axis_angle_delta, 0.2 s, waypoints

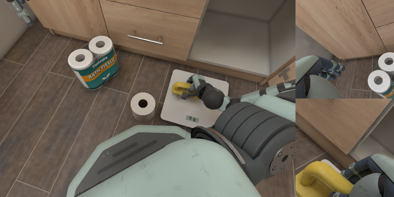R 336 -358 123, 29 13 -95, 77 -62 15, 10, tips 13 26 104, 18 52 106, 3 45 105, -11 43 102. L 524 52 523, -8 -16 -98, -100 3 7, 81, tips 13 10 103, 18 -89 104, 3 -89 105, -11 -90 102. Camera 105 -30 764, 37 -20 -91, -47 -88 0

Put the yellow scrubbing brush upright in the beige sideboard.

right position: 0.3 -2.7 1.6; rotation: 0.04 0.04 1.00 1.5; gripper: 0.0; thumb: 0.0 0.8 -0.2; index: -0.1 -0.6 -0.2; middle: 0.0 0.0 0.0; ring: 0.0 -0.1 -0.1
left position: 0.0 0.0 0.0
